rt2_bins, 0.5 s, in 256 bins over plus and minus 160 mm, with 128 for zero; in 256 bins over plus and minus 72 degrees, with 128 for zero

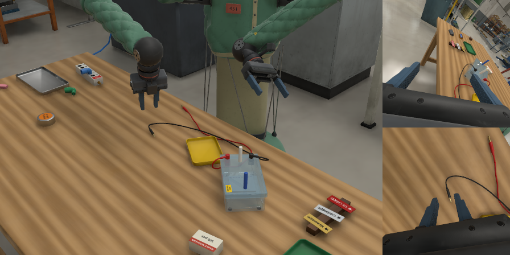R 833 -280 909, -20 -10 -97, -45 90 0, 34. L 777 118 944, 80 47 -36, 59 -74 34, 110. Camera 2159 54 1640, -85 -12 -52, -13 99 -2

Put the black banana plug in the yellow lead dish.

0 134 133 93 126 131 136 175 124 101 107 158 137 87 0
